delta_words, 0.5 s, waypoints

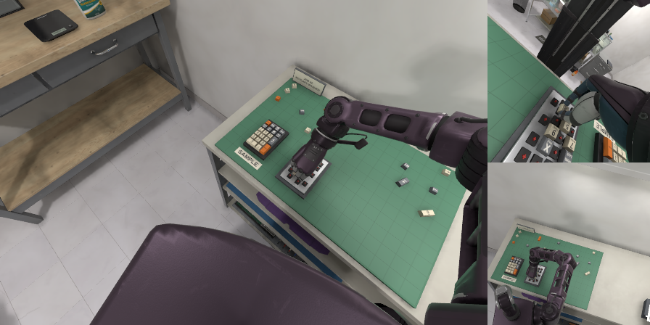R 172 538 238, 0 100 0, -67 0 -75, 4, tips 12 27 105, 13 50 106, 5 37 56, -8 35 50, -18 34 45. Base. Camera 589, 0 89 46, 100 0 0

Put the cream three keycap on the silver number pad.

R left 1 down 4 away 1 tipaway 0 open 7t500494499i499506499m500500501r500499501l500500500 B500500500
